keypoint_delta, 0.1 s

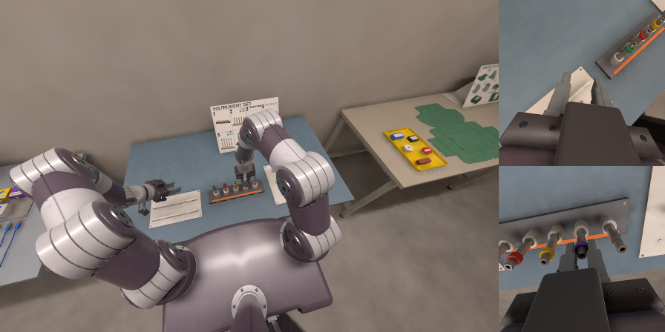R -21 779 410, 0 100 0, 97 0 23, 19. L -349 711 340, 41 74 54, 80 -1 -60, 34. Base. Camera 890, 0 84 54, 100 0 0

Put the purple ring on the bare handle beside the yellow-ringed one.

R500500501486500497514500503 L500500500 B500500500
